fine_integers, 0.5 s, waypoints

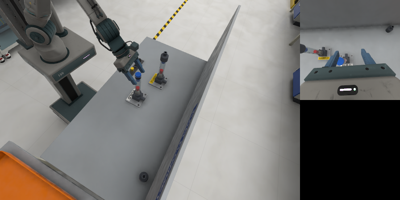R 640 83 1119, 57 10 -81, 19 -98 0, 70. Camera 912 -282 1664, -24 46 -85, 81 58 9
63950,8266,111949,-29290,-2757,-9387,7044

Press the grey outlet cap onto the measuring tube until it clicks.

75423,-6737,106096,-29211,-961,-11196,7044
